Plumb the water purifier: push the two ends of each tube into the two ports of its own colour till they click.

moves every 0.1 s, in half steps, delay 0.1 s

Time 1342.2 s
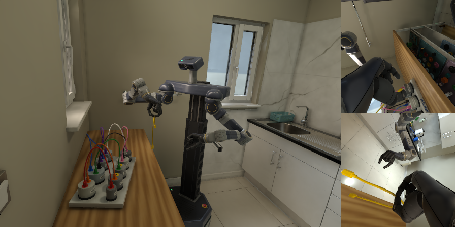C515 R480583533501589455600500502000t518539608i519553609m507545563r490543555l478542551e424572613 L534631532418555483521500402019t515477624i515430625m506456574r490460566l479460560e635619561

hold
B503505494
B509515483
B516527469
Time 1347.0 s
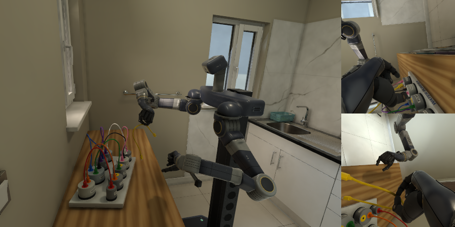C515 R469583490471589465578500437000t517539608i519553609m507545563r490543555l478542551e472570589 L503626462427559535462507408024t515480624i515426625m506456574r490460566l479460560e600617418

R520498442e492486449 L481476496506486490500
R520498442e495488453 L482476499506488490500
R518498448 L483478497503488490500
R516498456 L485480498503486490500
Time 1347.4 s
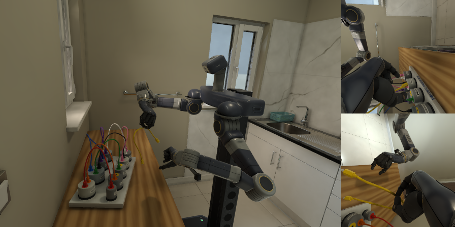C515 R472583477471589465577500437000t517539608i519553609m507545563r490543555l478542551e470567579 L499622461428563530472513405024t515480624i515426625m506456574r490460566l479460560e596614414

R513498466 L487482499504488493500
R511498474 L488484500503490495500
R508498482 L490486501503492495500
R507498488 L492488502503494495500
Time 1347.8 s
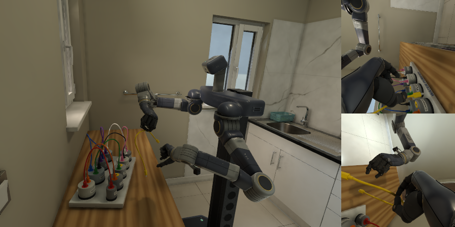C515 R475583469471589465577500437000t517539608i519553609m507545563r490543555l478542551e470566571 L495618460430567525481517403024t515480624i515426625m506456574r490460566l479460560e594612411

hold
R502500501
hold
hold
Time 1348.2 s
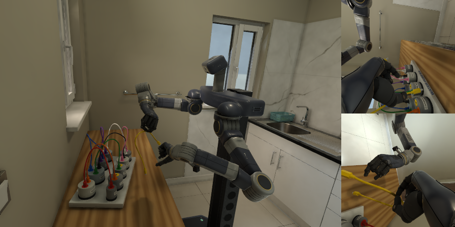C515 R475583467471589465577500437000t517539608i519553609m507545563r490543555l478542551e470566569 L494617460431568524485519403024t515480624i515426625m506456574r490460566l479460560e592611410

hold
hold
L501498503
hold
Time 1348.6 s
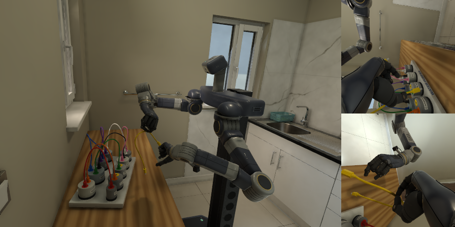C515 R475583467471589465578500437000t517539608i519553609m507545563r490543555l478542551e470566569 L494617460431568524484519403024t515480624i515426625m506456574r490460566l479460560e592611410

hold
L501500503
hold
hold
